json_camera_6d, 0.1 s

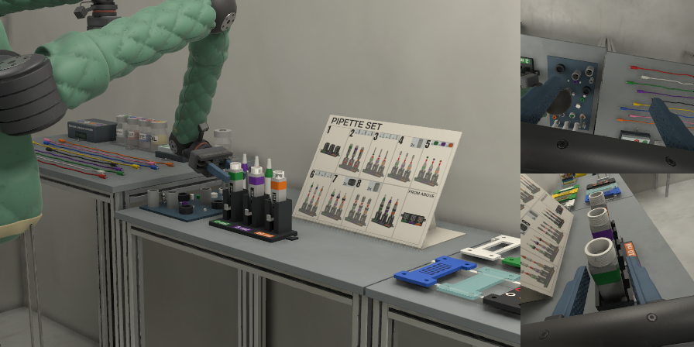R -70 6 2240, 66 46 -60, -71 14 -68, 46. L -412 -297 2302, 0 98 20, -65 -16 74, 110. Camera 591, 0 -98 -20
{"right": {"position": [-0.070, 0.006, 2.240], "rotation": [0.230, -0.878, -0.420, -0.715, 0.140, -0.685], "gripper": 0.046}, "left": {"position": [-0.412, -0.297, 2.302], "rotation": [-0.760, 0.130, -0.636, -0.649, -0.155, 0.745], "gripper": 0.110}}

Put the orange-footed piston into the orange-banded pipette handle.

{"right": {"position": [-0.070, 0.003, 2.239], "rotation": [0.230, -0.878, -0.420, -0.715, 0.140, -0.685], "gripper": 0.046}, "left": {"position": [-0.411, -0.301, 2.302], "rotation": [-0.760, 0.131, -0.636, -0.649, -0.156, 0.744], "gripper": 0.110}}
